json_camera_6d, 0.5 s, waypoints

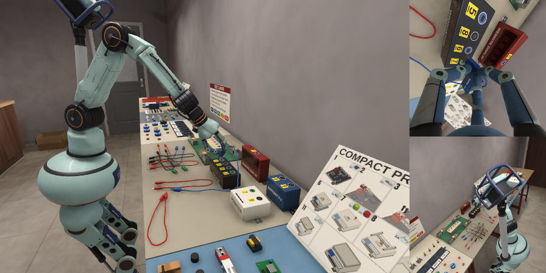R 77 51 899, 59 72 36, 78 -62 -3, 8, tips 0 -22 146, 7 3 145, -6 3 145. Base. Camera 499, -1 -94 -33
{"arm": {"position": [0.077, 0.051, 0.899], "rotation": [-0.206, -0.296, 0.933, 0.781, -0.624, -0.026], "gripper": 0.008, "thumb": [0.000, -0.022, 0.146], "index": [0.007, 0.003, 0.145], "middle": [-0.006, 0.003, 0.145]}, "base": [0.000, 0.000, 0.000]}

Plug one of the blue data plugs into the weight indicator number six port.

{"arm": {"position": [0.084, 0.064, 0.910], "rotation": [-0.231, -0.261, 0.937, 0.777, -0.629, 0.017], "gripper": 0.000, "thumb": [0.000, -0.022, 0.146], "index": [0.001, 0.002, 0.142], "middle": [0.000, 0.001, 0.142]}, "base": [0.000, 0.000, 0.000]}
